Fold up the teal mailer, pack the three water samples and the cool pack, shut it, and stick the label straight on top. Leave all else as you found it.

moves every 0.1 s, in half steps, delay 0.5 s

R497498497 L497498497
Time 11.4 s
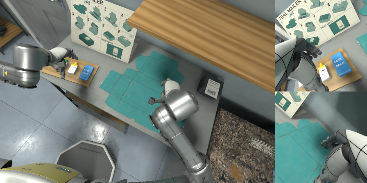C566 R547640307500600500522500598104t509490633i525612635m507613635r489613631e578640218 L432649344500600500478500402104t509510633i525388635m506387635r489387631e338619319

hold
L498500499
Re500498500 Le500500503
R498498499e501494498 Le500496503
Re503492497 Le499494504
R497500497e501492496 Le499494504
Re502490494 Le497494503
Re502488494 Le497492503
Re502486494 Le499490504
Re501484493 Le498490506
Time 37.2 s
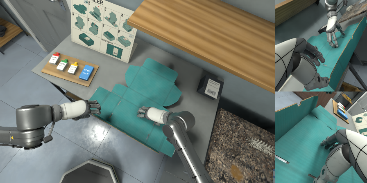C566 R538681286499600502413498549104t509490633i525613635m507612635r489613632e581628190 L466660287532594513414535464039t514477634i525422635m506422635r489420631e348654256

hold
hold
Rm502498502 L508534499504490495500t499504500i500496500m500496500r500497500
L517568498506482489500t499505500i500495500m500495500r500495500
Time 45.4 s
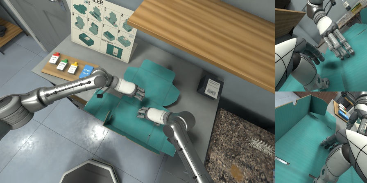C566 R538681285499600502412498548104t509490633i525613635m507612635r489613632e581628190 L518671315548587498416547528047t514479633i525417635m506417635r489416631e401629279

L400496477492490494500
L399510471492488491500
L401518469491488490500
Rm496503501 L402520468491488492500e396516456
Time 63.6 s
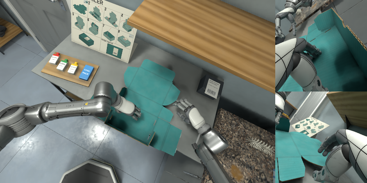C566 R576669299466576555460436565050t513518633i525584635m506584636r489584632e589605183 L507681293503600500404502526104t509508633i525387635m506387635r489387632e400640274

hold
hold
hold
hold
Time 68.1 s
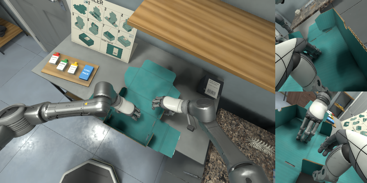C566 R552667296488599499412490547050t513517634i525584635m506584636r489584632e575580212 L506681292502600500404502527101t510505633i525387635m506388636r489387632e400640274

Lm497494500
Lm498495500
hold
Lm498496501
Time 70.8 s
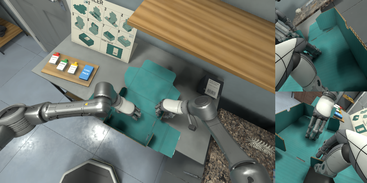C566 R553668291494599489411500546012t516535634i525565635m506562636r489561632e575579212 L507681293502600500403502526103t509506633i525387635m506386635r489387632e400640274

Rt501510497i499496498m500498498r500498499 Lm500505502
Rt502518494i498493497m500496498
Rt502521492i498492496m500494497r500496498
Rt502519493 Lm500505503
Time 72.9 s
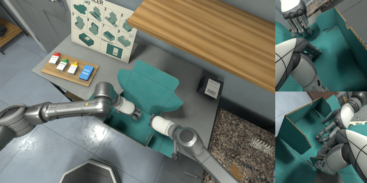C566 R546673279515594530411500546000t517541634i524556635m506556635r489556631e587576189 L507681293502600500403502526104t509507633i525387635m506386635r489387632e400640274

R498508496t501519493i499492496
Rt500519493 Lm500509502
Rt500519493
Rt500519493
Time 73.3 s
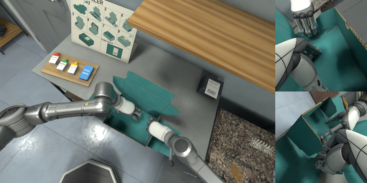C566 R545676277519590538411500546000t517542634i524556635m506556635r489556631e589581184 L507681293502600500403502526104t509507633i525387635m506386635r489387632e400640274

Rt500519493
Rt500519493
Rt500519493
Rt500519493
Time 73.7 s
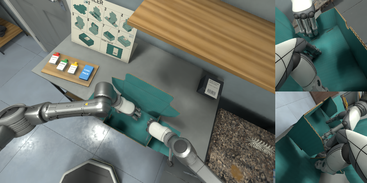C566 R544677276520590538411500546000t517541634i525555634m506556635r489557631e589581184 L507681293502600500403502526104t509507633i525387635m506386635r489387632e400640274

Rt500519493r500499500 Lm500509503
Rt502528487i497487494m500492496r500497499 L493506499t501492502i500503501m500507501r500503500
Rt502533484i496485493m500491496 L493474499t502489502i500507501m500509501r500507500
Rt502533484r500496498 L490440500499502507500t502488501i500510500m500512500r500509500
Rt502532484i497483492 L483418499500506503500t502491500i500510500m500509500r500510500
Rt502532484i501482491m499491496r500497499 L469416500500512497500t501492499i500509499m500510499r500510500
R497504497t502531484r500499500 L452416504496518492500t501492500i500509500m500511500r500511500
R494506498t502532484i495483491 L439420504495524491500t502491500i500510500m500511500r500511500
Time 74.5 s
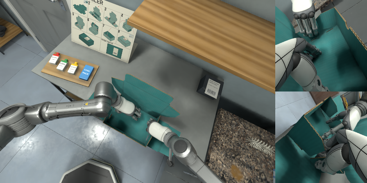C566 R544677276519590538411500546000t517542634i525555634m507556635r489557631e589581184 L507681293501600500403501526098t510503634i525389635m506388635r489389632e400640274

Rt502532484 L435420506495526491500t501496500i500510500m500510500r500511500
R497508497t502532484 L428438515493520489500t500498500i500505500m500505500r500504500
Rt502532485i498481491 L415468533490510487500t500498500i500505500m500505500r500504500
R498508499t501531485 L402490546490504484500t500495500m500502500r500503500
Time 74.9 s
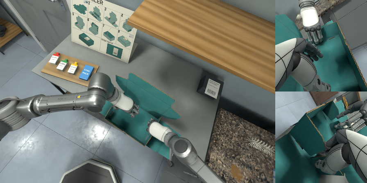C566 R545677276519590538411500546000t517542634i526556635m507555635r489555630e589581184 L502664293501600500405501532071t512490634i525403635m506403635r489402632e398633278

Rt501531485 L398496551490500484500t501481497i499511499m500506499
Rt501532485i496482491 L398500551490500484500t500499500i500501500m500501500
Rt501532485 L401502550490500484500
Rt501532484 L401508550488500483500
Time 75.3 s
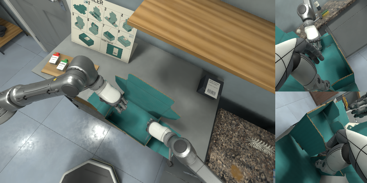C566 R544678276519590538411500546000t517543634i522557634m507555635r489555630e589582184 L490651295508600497411509545055t513485634i525413635m506414635r489413632e387627281

Rt501532484 L402520549488500480500
Rt501532484 L416544542487500479500
Rt501532484 L438572531486500476500t500501500
Rt501532484 L474574512490500481500
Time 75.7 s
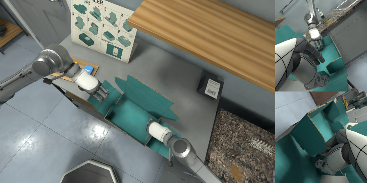C566 R545678276520590538411500546000t517543634i525556635m507555635r489555630e589582184 L470649305521597490414523546037t515473633i524421635m506418635r489416632e370630279

Rt501532484 L516554490495500491500
Rt501532484 L543524476
Rt501532484 L550498471502500504500
Rt502532484r500498499 L551484470e518496510
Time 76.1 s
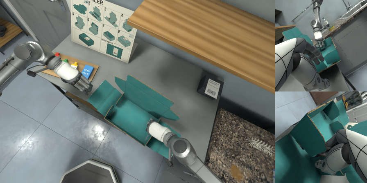C566 R545678276520590538412500547000t517542634i526556635m507555635r489555630e589582184 L449656316537591480420542542049t513481634i525416636m506417635r489416632e359634274

Rt502533484i495481490m499494497 L557482469503500505500m500496501
Rt502534484m499495498 L560484469502500507500m500494502
Rt502533484 L560482469502500507500
Rt502532484i498479489 L557480469502500507500
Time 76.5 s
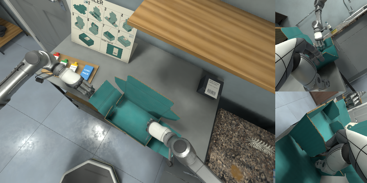C566 R545678276520590538412500547000t517542634i526556635m507555634r489554630e589582184 L452665315544587477423550541049t513482634i525416636m506418635r489416632e362642270

Rt501532485m499494497 L555478468503500505500
Rt501532485 L554484469503500505500
Rt501532484 L557492469505500507500
Rt501532484m500495497 L550508471506498508500
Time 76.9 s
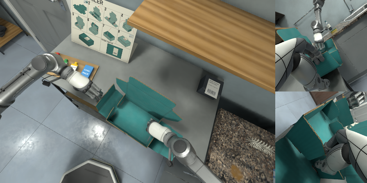C566 R545678276520590538412500547000t517543634i522557635m507554634r489553629e589582184 L465660308541589478422546542050t513482634i525416636m507415635r489416632e365642272

Rt501532484 L540526476508498512500m499500500
Rt501532485 L527536483508500515500
Rt501532485 L519536487508500515500i500499500m500501500
Rt501532485 L519532487508500515500
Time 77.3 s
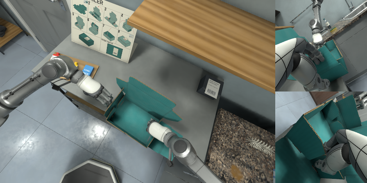C566 R545678276520590538412500547000t517542634i524557635m506554634r489553629e589582184 L477657302536591480420542543050t513482634i525416636m507415636r489416632e372641274

Rt501532485 L521528487508500515500i500499500m501501500
Rt500532485 L521530487509500518500
Rt500532485m499495498 L517534488509500520500
Rt500532485 L511528493509500518500
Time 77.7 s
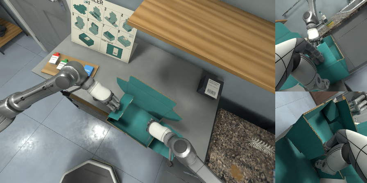C566 R545678276520590538412500547000t517542634i524557635m506554634r489553629e589582184 L485662297528595485416531544050t513482634i525417635m506415636r489416632e378640275

Rt500532485m500495498
Rt500532485 L496504499
Rt500532485
Rt500532485 Lm500502500
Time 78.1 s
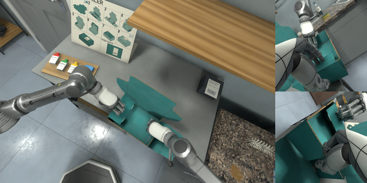C566 R545678276520590538412500547000t517542634i524557635m506554634r489553629e589582184 L489667295519598490414521546049t513482634i525416635m507417634r489416632e383639276

Rt500532485 Lt500499500m500501500r500501500
Rt500532485 L510508503505506509500t501496500r500504500
Rt500532485 L532520508512514520500t501493500r500508500
Rt500531485 L532526511515514526500t502490500r500506500
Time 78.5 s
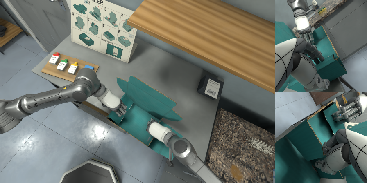C566 R545678276520590538412499547000t517542634i524557635m506554635r489553629e589582184 L491670295511599494412513546051t513482634i525416635m507415635r489416632e386638276

Rt499531485 L515524507517506527500t500497499i500503500m500502499r500502499
Rt499531485 L497522503517500527500t500493499i500504500r500499500
Rt499531485r500499500 L492520504515500526500t501490498i500506499m500504499r500502500
Rt499531485 L492516504512500517500t500491499r500502500
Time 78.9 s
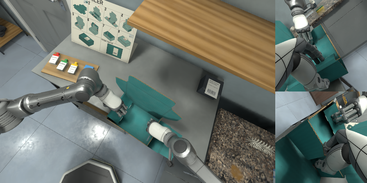C566 R545678276520590538412500547000t517543634i524557635m507554635r489553629e589582184 L492671295507600496414508550048t514480634i525416635m507415635r489418632e388637277

Rt499531485 L493510502506500508500t500493499i500505500m500504500
Rt499531485 L494506501t500493499i499505500m500503500r500502500
Rt499531485r500498499 Lt499492498i499506500m500503500
Rt499531485m499495498 Lt499491498i499506499m500504500
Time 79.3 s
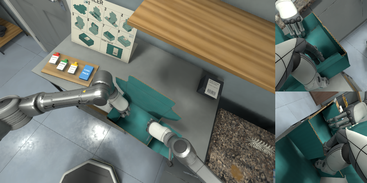C566 R545678276520590538412500547000t517543634i524557635m507554635r489553629e589582184 L494677297486599508417484553042t514476634i525419635m507417635r489421631e400631279

Rt499531485 Lt499490498i500506499r500502500
Rt499531485 Lt499489498i500507499m500503500r500502499
Rt499531485 Lt499487497i500508499m500503500r500503499
Rt499531485 Lt499486496i499508498m499504499
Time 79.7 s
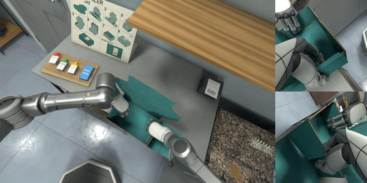C566 R545678276520590538412500547000t517542634i524557635m507554635r489552630e589582184 L493678298481597512418477552032t515471633i525424635m507421634r489424631e402629279

Rt499531485 Lt499484496i499509498m499504499
Rt498531485 Lt499483495i499509498m500504499r500501500
Rt498531485i496478488 L496500499496500492500t499482495
Rt498531485m500496498 L494500501490500484500t499481494i499509497m500503499r500501500
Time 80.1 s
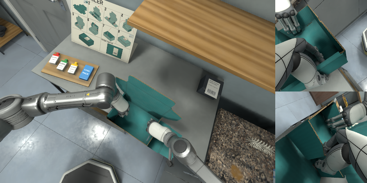C566 R545678276519590538412500547000t517543634i524557635m506554635r489552629e589582184 L493679298480597512418477552028t515469633i525426635m507425635r489426631e402629279

Rt498531485 L492498501487500481500t499480494i499510497m500503499r500501500
Rt498531485i496479489 L492498501488500480500t499481494i499510497m500504499r500502500
Rt498531485 L492500501488500480500t498481494i499511497m500504499
Rt498531485 L493500502488500480500t498481493i499512497m500504499r500502500
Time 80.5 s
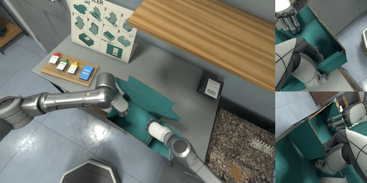C566 R544678276519590538412500547000t517543634i524557635m506554635r489552629e589582184 L493679298481597512418477552023t516468633i525429634m506428634r489428630e402629279

Rt498531485 L492500504487500479500t498481493i499513496m500505498r500502500
Rt498531485i496478488 L492498504488500480500t497481493i498513496m500505499r500502500
Rt498531485 L494498501490500487500t497481493i498514495m500506498r500502500
Rt497531485 Lt497482493i498515495m500507498r500503499
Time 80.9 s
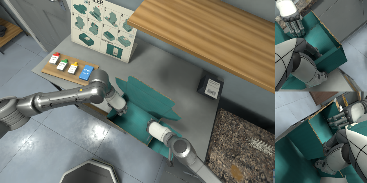C566 R545678276520590538412500547000t517542634i524557635m506554635r489552629e589582184 L492678299494600504416493553016t517463632i525431634m507430634r489430630e397633278

Rt497531485i496479489 Lt496481492i498516494r500504499
Rt497531485 Lt496479491i498516494m499507497
Rt497531486 Lt496478491i498517494
Rt497530486i497478488 Lt496477490m499508497r500503499
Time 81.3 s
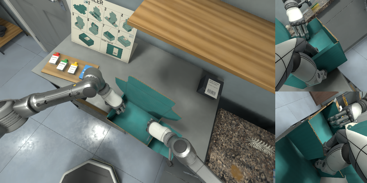C566 R545678276520590538412500547000t517542634i524556635m506554635r489552629e589582184 L491678300507600496416508553010t517458631i525432634m507432634r489432631e392637277

Rt497530486m500496499r500498499 Lt496477490
Rt497530486i497478488 Lt496481493i499514495m500507498
Rt497530485 Lt498493498i499505498m500502499r500501500
Rt497530485 L501496498t500500499i500499500m500499500r500499500
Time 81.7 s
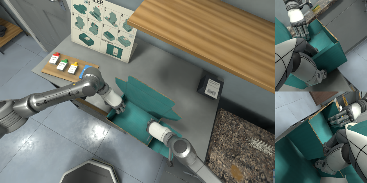C566 R545678276519590538412500547000t517543634i523557635m506555635r489552629e589582184 L491678299508600494416510553009t517458631i524433634m507433634r489433630e392638276

Rt497530485 L501482498505498507500t500500499e507478511
Rt497530486 L502462501510498513500t500500499i500500499m500499499r500499500
Rt496531486 L500442503508498512500i500500499r500499500
Rt496531486i496479489 L499432502505500507500t500500499i500498500m500498500r500497500
Rt496531485 L484430510t499507500i500494500m500493500r500493500
Rt497532485i496481489 L471436520t498514502i500488501m500488501r500489500
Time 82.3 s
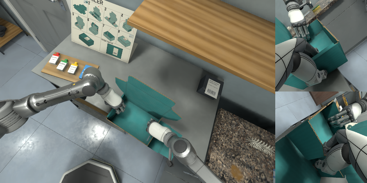C566 R545678276520590538412500547000t517542634i524556635m507554635r488552629e589582184 L491678299508599494416510553012t517460632i525432635m506432634r489433631e392638277

Rt497532485i496482490 L473462517t497518502i499485500m500484500r500488500
Rt496532485i496484491r501494497 L489486504i500490500m500490500
Rt496531485i496483491 Lt499506500i500496500m500498500
Rt496531485m499495497 Li500501500
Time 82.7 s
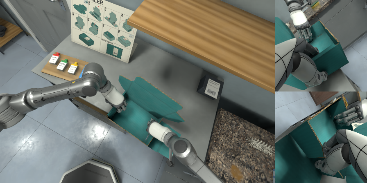C566 R545678276519591538412499547000t517541634i524555634m506554635r488551629e589582184 L491668300500600500415500553017t516463632i525430635m506430634r489430631e393629280

R500504497t496531485r500495498
Rt496531486 Li500501500
Rt496530486m500495498r500495497
Rt496530486r500494497 L496498499
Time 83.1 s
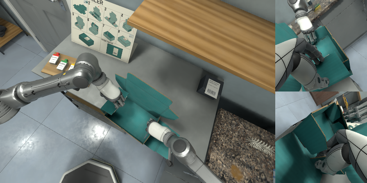C566 R544678276520590538411500546000t517541634i524554634m507555636r488555630e589582184 L487659303501600500415500553047t514478634i524416635m506415635r489418631e390625282

Rt496530486 Li501501501
Rt496530486r500495497
Rt496530486 L497500497
Rt496530486
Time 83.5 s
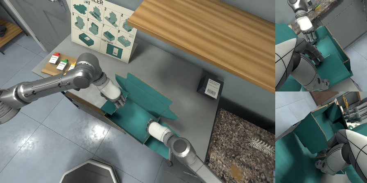C566 R544678276519590538411500546000t517542634i524555634m506555635r489555630e589582184 L487659303500600500415500553050t513482633i524416635m506416635r489416631e391625282

Rt495530486 L496486499498500499500
Rt495530486r500495498 L492456504495500493500i500499500
Rt495530486 L487446510492502485500
Rt495530486 L477466518485504477500i499499499
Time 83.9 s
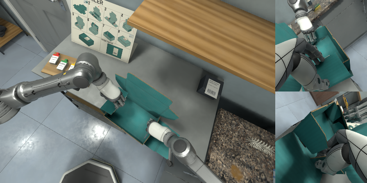C566 R544678276519590538411500546000t517542634i524555634m506556636r489555630e589582184 L487659303500600500415500553049t513482633i525417636m506416635r489416631e390625282

Rt495530486 L472490521482504472500
Rt495530486m500494497 L471500523479504469500
Rt495530486 L474514522480504471500
Rt495530486 L479536516484504476500
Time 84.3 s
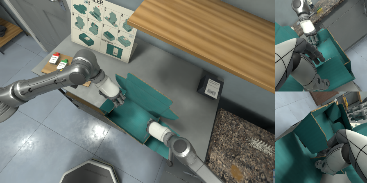C566 R544678276519591538411500546000t517542634i524555634m506556636r489555629e589582184 L487653304504600498415505553049t513482633i525417636m506416635r489416631e390623283

Rt495530486 L487552510490502484500
Rt495530486r500494497 L496558502
Rt495530486 L506548492
Rt495530486 L518532484503500505500
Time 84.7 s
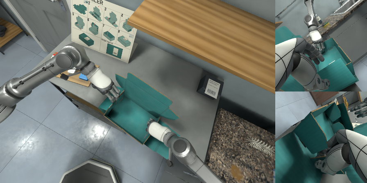C566 R544678276519591538411500546000t517542634i524555634m507555635r488555630e589582184 L482650308524596483421529553049t513482633i524416635m506416635r489416631e385627281

Rt495530486 L528518479506500508500
Rt494530486 L533510476508500509500
Rt494530486 L532510474510500513500i501501501m500501501e520488507
Rt494530486r501494497 L530510476512500517500t500498500i500501500m500500501r500502500
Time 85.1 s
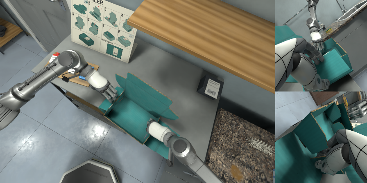C566 R544678276519591538411500546000t517542634i524555634m507555635r488555629e589582184 L481662309533591477425541552050t513482633i524416635m506416635r489416631e384635278

Rt494530486 L525514479513500521500t500493500i500503500m500501500r500500501
Rt494530486 L518522484516500524500t500501501i500501500
Rt494530486 L510528491515500523500m500501501r500499500
Rt494530486 L505532494t500499500i500498501m500500502
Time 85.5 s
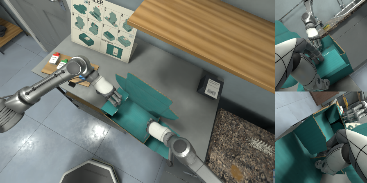C566 R544678276519591538411500546000t517542634i524555634m507555635r488555629e589582184 L487665305528594481423534554051t513482633i524416635m506415635r489416631e388637277

Rt494530486
Rt494530486 Lt501496500i500496502m500498503
Rt494529486 Lt501495499m500497503
R501502498t496517494i498490496m499497499r500497498 L500532497t501494499i500495502
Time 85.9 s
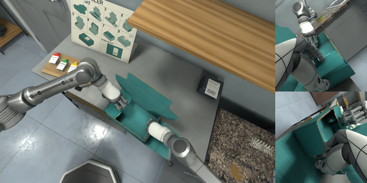C566 R544678276520590538411500546000t517542634i524555634m507555635r489555629e589582184 L491666302515598490419518556050t513484634i525418634m506417634r489416632e392633279

R501498498t500502500i500499500m500499500r500499500 L501528496t501493499i500494502m500496503
R501496498t500499500i500501500m500501500r500501500 L501522496
L501518496t501493499i500493501m500495503
R498484496t500500499i500501499m500501499r500501500 L501514496t501492500i500494501m500495504
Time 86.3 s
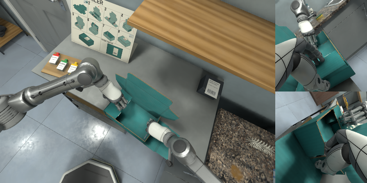C566 R544678276520590538411500546000t517542634i524555634m507555635r489555629e589582185 L491666302514599491419517557051t513486634i525419634m506419634r489415631e393631279

R494450492i500501500m500501500r500501500 Li500500499
R496424486t500497499i500505500m500504500r500504500 Lt502491499i500503499m500494504
R504418477t499492500i500509501m500511500r500510501 Lt502490499i500504499m499494504
R518432463t498489500i501513501m500513500r500513501
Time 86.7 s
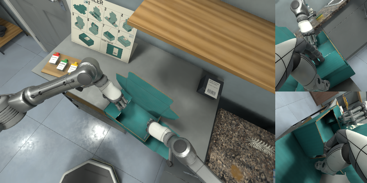C566 R544678276519591538411500546001t517539634i524556634m507556636r489556630e589582184 L491666302513599491419516557052t513485634i525415636m507418634r489415631e393631279

R542454444t498489501i501513501m500514500r500514501
R557474428501502506500t498490500i500513500m500512500r500512501 L501514496502500507500t502490499m500494504
R558488421503508515500t498490500i500512500m500511500r500512501
R546498426505514525500t499491500i500510500m500509500r500510500
